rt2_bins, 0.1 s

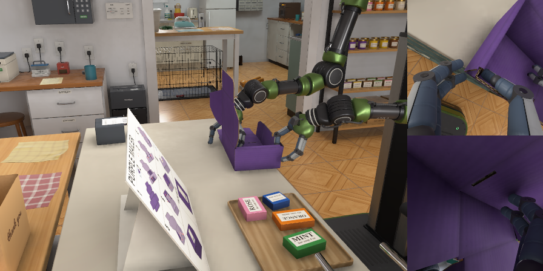R 664 -83 22, 41 48 -77, -75 66 2, 93, tips 0 -54 145, 12 61 144, -12 51 146. L 527 122 51, 60 -1 -80, 38 -88 30, 25, tips 0 18 142, 12 -28 148, -12 -21 145. Base. Camera 1018 1158 545, -20 -91 -36, -98 22 -1

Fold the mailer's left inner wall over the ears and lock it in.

0 128 128 128 128 128 128 97 128 128 128 128 128 128 128 128 128 128 129 128 128 128 128 180 128 130 128 128 128 128 128 128 128 128 128 128
